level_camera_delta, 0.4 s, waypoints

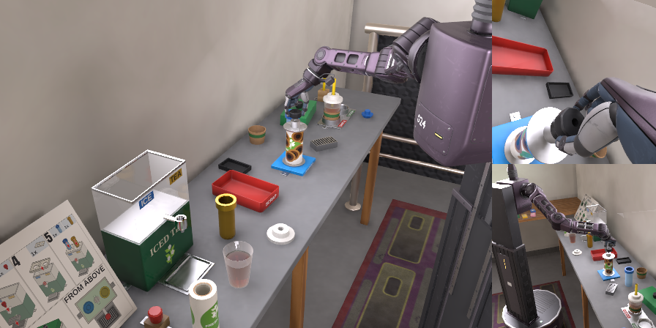R 154 648 1408, 0 100 0, -99 0 -13, 21, tips 13 16 104, 13 62 105, 5 37 54, -8 33 49, -18 33 44. Base. Camera 845, -1 51 86, 100 2 0

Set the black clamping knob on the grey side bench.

R488486475500509499486t501512498i501489498m500501498r500501499l500500500 B500500500
